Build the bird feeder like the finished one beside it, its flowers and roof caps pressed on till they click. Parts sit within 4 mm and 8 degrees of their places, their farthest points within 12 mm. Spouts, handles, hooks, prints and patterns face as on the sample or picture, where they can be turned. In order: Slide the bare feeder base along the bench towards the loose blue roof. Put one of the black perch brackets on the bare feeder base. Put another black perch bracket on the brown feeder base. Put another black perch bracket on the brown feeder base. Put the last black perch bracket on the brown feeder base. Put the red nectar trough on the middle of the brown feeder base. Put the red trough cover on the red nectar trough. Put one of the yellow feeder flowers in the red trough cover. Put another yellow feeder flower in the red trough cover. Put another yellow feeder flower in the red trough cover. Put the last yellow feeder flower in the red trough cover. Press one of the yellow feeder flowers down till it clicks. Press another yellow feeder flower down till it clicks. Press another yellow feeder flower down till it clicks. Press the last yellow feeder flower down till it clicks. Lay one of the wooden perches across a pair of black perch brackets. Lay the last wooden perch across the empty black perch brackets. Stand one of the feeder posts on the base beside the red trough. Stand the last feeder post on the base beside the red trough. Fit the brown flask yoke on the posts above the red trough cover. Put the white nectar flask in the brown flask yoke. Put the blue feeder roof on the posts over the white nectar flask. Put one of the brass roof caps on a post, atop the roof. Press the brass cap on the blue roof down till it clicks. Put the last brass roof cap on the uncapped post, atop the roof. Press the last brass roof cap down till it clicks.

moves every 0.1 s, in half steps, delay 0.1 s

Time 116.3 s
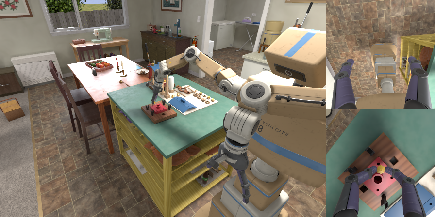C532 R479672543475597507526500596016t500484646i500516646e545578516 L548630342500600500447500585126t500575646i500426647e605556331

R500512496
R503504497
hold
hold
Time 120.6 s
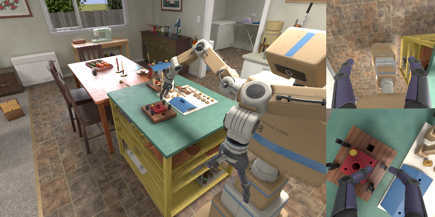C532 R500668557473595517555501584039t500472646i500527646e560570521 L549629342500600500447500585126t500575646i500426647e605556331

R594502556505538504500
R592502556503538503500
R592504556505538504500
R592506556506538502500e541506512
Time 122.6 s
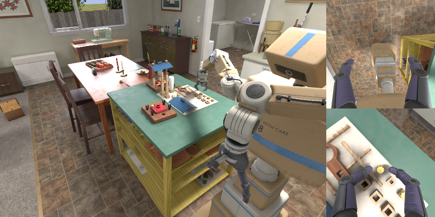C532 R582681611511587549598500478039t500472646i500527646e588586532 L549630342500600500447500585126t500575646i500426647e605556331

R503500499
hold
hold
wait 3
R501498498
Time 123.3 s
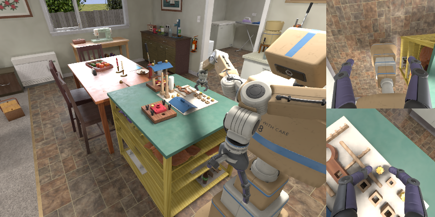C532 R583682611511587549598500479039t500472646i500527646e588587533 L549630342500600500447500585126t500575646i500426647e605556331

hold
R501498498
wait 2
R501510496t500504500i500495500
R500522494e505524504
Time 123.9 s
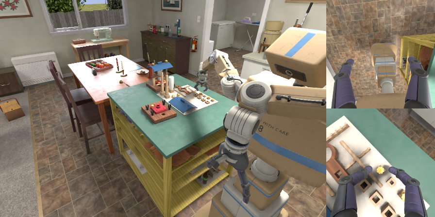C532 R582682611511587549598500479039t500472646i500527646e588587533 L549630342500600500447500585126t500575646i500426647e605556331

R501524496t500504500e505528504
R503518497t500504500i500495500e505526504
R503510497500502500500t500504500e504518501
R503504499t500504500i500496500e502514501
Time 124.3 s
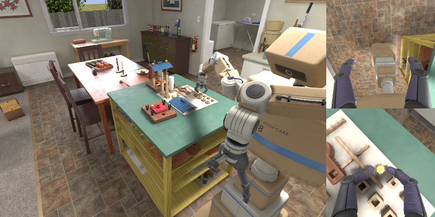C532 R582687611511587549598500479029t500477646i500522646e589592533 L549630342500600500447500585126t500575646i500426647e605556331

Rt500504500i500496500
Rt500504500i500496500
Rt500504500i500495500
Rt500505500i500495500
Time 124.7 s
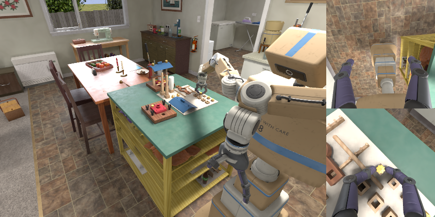C532 R582688611511587549597500478020t500482646i500518647e589593534 L549630342500600500447500585126t500575646i500426647e605556331

Rt500501500i500498500
Rt500503498i500493497
R503498499t500506497i500488495
R501488498t500508497i500486495
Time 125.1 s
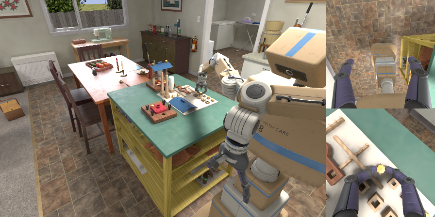C532 R582687611511587549597500478018t500483646i500517647e589593534 L549630342500600500447500585126t500575646i500426647e605556331

R499472497
R487450489499498502500t500505499i500491497
R475436477500496500500t500503499i500495498
R452436464500494500500
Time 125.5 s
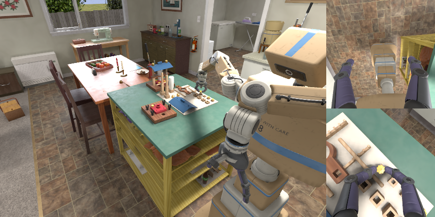C532 R581683610511587549598500478016t500484646i500516646e590588533 L549630342500600500447500585126t500575646i500426647e605556331

R433448452500494500500t500505498i500493497
R423458446500494500500t500506498i500492497e479462487
R417466444t500507498i500490497
R419472444499496502500t500507497i500489496
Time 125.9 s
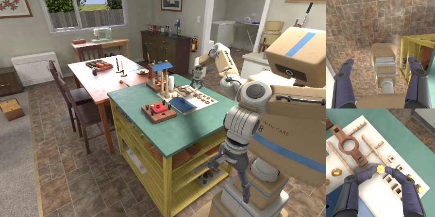C532 R567671600509586550598500482017t500483646i500516646e587576530 L549630342500600500447500585126t500575646i500426647e605556331

R416476441499494502500t500508497i500488496
R416478441500492500500
R414482440498494499500
R416486441498494499500
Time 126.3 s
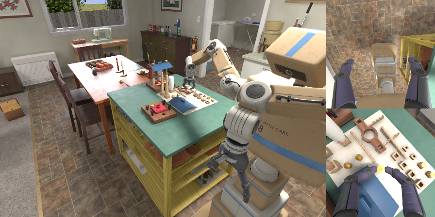C532 R549666588507586550599500487016t500484645i500516646e579571527 L549630342500600500447500585126t500575646i500426647e605556331

R416488441500494500500t500506498i500490496e450512495
R414490440499494502500t500503499i500494498
R414492440499494502500t500504498i500492497
R412494439500494500500t500503499i500495498
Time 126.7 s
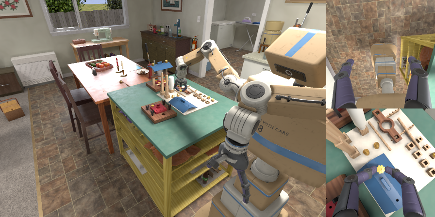C532 R530664576505587550600500491016t500484646i500516646e570572526 L548630342500600500447500585126t500575646i500426647e605556331

R413496442500494500500t500504499i500494498
R413500442500494500500i500495499
R414504440502494501500e426536475
R418512442502494501500e423530465
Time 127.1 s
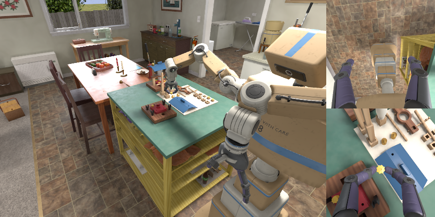C532 R511664564503587550600500495017t500483646i500517646e556578523 L548630342500600500447500585126t500575646i500426647e605556331

R421520443499494502500i500493497e425534462
R435528453t500505498i500491497e437532462
R452536464499496502500t500504499i500493498e447528464
R472532478t500503499i500495498e465524475
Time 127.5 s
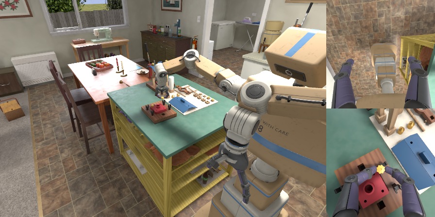C532 R495668553501587550600499498017t500484646i500516646e542584516 L548630342500600500447500585126t500575646i500426647e605556331

R491526490499496502500t500504499i500493498
R500516496t500503499i500495498
hold
R504498500
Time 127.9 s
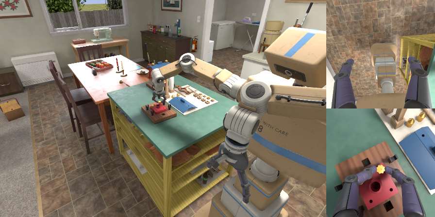C532 R490675550500587550600500500017t500483646i500516647e537588513 L548629342500600500447500585126t500575646i500426647e605556331

hold
hold
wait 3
R509494499
hold
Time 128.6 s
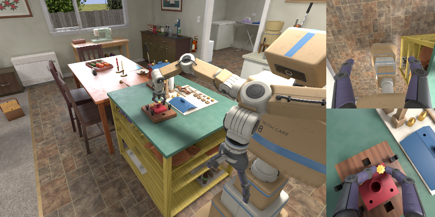C532 R490675550500587550600500500017t500483646i500517646e537588513 L548629342500600500447500585126t500575646i500426647e605556331

hold
hold
R504496500500502500500
R504498500500508500500
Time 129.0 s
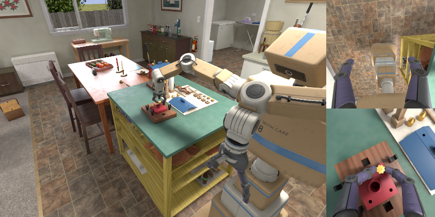C532 R491675550500587550600500500017t500483646i500517646e538588513 L548629342500600500447500585126t500575646i500426647e605556331

R507502498500510500500
R507506498
R505508498
R506508500
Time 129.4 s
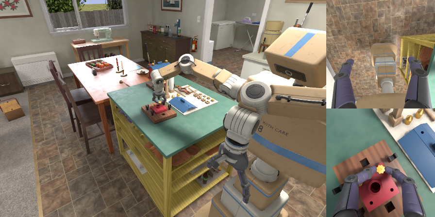C532 R491676550502587550600500495017t500483646i500517646e536589511 L548630342500600500447500585126t500575646i500426647e605556331

R506504500
hold
R504496500t500504498i500494498
hold
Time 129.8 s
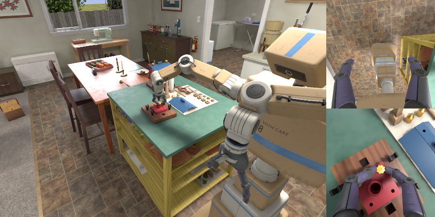C532 R491678550502587550600500496017t500483646i500517646e535589511 L549629342500600500447500585126t500575646i500426647e605556331

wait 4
Rt500503499i500496499
Rt500501500i500499500
Rt500498500i500502500
Rt500496500i500504500
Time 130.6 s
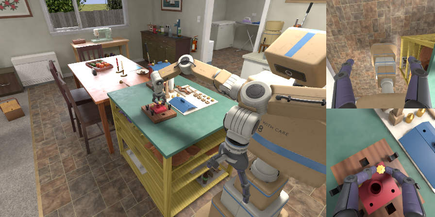C532 R491678550502587550600500496017t500483645i500517646e535589511 L548630342500600500447500585126t500575646i500426647e605556331

R506494500t500493500i500507500
R506492500t500490500i500511500
R505482498t500493500i500508500
R509472499i500504500
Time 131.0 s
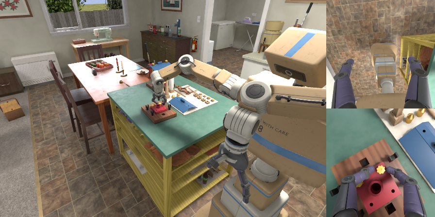C532 R491678550502587550600500496032t500476646i500524646e535589511 L548630342500600500447500585126t500575646i500426647e605556331

R522456504500506500500e510472502
R540448514498512499500e519460505
R569456527496518500500e537448515
R597474538493524502500e551450524
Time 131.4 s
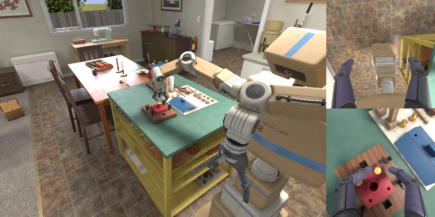C532 R494670551504587549600500492039t500472646i500528646e538584513 L548629342500600500447500585126t500575646i500426647e605556331

R612488542493528502500e556460526
R616496544494530500500
R616500544494530500500
R614502543493530502500
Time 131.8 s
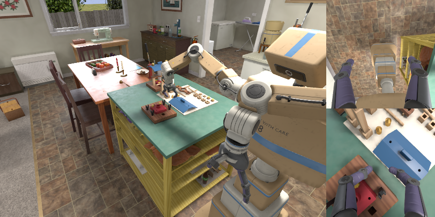C532 R515668559511590543596501473039t500472646i500528646e551574518 L549630342500600500447500585126t500575646i500426647e605556331

R612504542493528502500
R614504543493528502500
R612506544492528503500
R610508543494528504500
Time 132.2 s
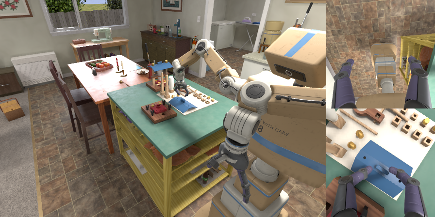C532 R539669568518592535589500454039t500472646i500528646e563569522 L549630342500600500447500585126t500575646i500426647e605556331

R612510542494530504500
R609510541494528504500
R610510541494528504500
R610512541494528504500
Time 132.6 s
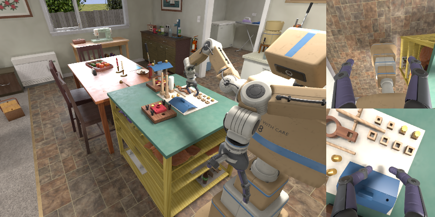C532 R561672577521594526577500436039t500472646i500528646e574569525 L549630342500600500447500585126t500575646i500426647e605556331

R608514543496528505500e548534521
R608518543496528505500e551544522
R594518535496524505500e540544518
R577516528499520504500
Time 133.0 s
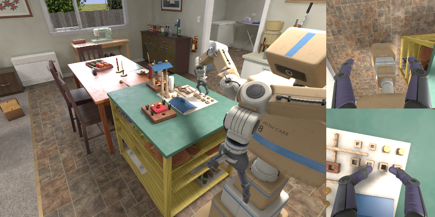C532 R584676586522596518562500422039t500472646i500528646e585575529 L549629342500600500447500585126t500575646i500426647e605556331

R551516518499512502500
R527514508500508500500
R512510503
R506504500
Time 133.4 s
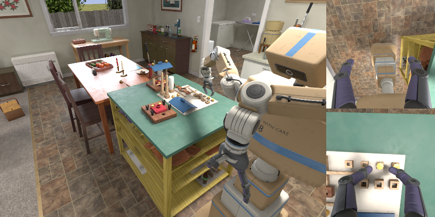C532 R595680590522597514554500416039t500472646i500528646e589582531 L549630342500600500447500585126t500575646i500426647e605556331

R503500499
hold
hold
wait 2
R499498497
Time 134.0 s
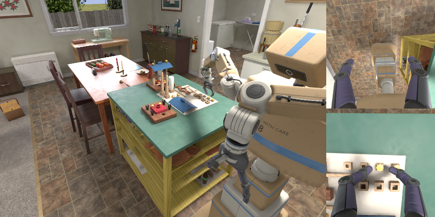C532 R596681590522596514553500415039t500472646i500528646e589583532 L549630342500600500447500585126t500575646i500426647e605556331

R499500497
hold
hold
hold
R502510501t500504500i500495500
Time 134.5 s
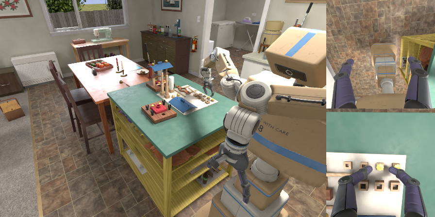C532 R595682590522596514553500415039t500472646i500528646e589583532 L549630342500600500447500585126t500575646i500426647e605556331

R502522501
R501524498t500504500
R503518499t500504500i500495500
R504510500t500504500i500495500
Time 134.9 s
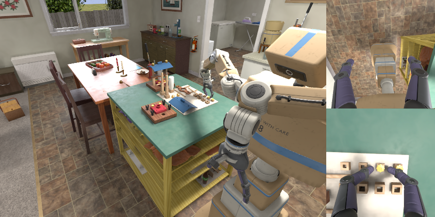C532 R595686590522597514553500415031t500476646i500523646e588586532 L549630342500600500447500585126t500575646i500426647e605556331

R503504499t500504500
Rt500504500i500495500
Rt500504500i500495500
R503498499t500504500i500495500
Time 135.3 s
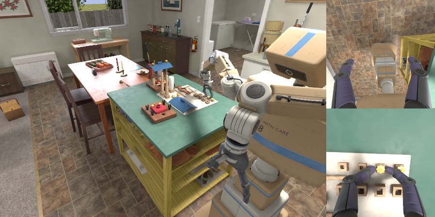C532 R595687590522596514553500415021t500481645i500518646e588588533 L549630342500600500447500585126t500575646i500426647e605556331

Rt500501500i500498499
R503498499499500502500t500503498i500493497
Rt500507497i500488495
Rt500508497i500488495
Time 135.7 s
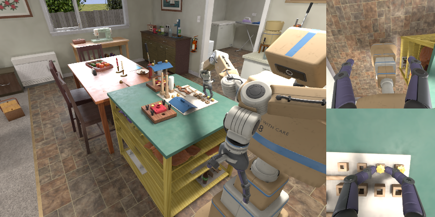C532 R595687590522597514553500415018t500482646i500516646e588588533 L549630342500600500447500585126t500575646i500426647e605556331

R503494499
R503484499i500489496
R498470495
R475462482500494500500
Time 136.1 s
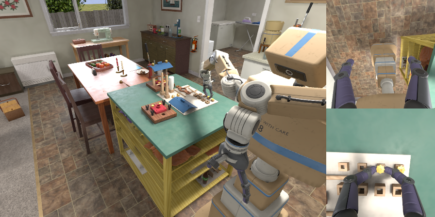C532 R595686591522597514553500415016t500483645i500515646e588587533 L549630342500600500447500585126t500575646i500426647e605556331

R447458466500488500500
R422462452500484500500
R410468445500482500500
R406474444500482500500
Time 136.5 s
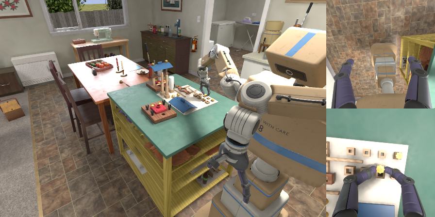C532 R584679584521597516560500420016t500483645i500515646e586577530 L549630342500600500447500585126t500575646i500426647e605556331

R404476445499480502500e470476488
R404476445497480501500
R404476443497482501500
R403480440499482502500
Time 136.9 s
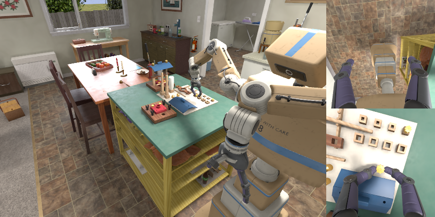C532 R564674573518596519570500429016t500483645i500515646e579570527 L549630342500600500447500585126t500575646i500426647e605556331

R401480441499480502500
R401482441500480500500
R404484443500480500500
R404484443499480502500
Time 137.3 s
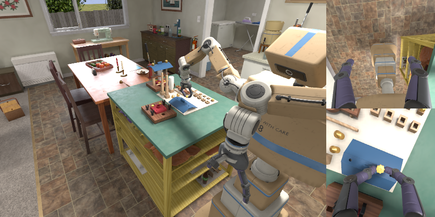C532 R542670561516596521580500440016t500483645i500515646e569568524 L549630342500600500447500585126t500575646i500426647e605556331

R402484442497480501500
R402488444498482499500e437530486
R402490444500482500500e432534482
R402492442499480502500
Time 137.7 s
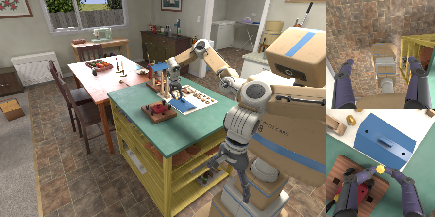C532 R521667549513597523587500452016t500483645i500515646e557571520 L549630342500600500447500585126t500575646i500426647e605556331

R402494442499480502500
R404500443499482502500
R408508444499482502500
R420518451499482502500
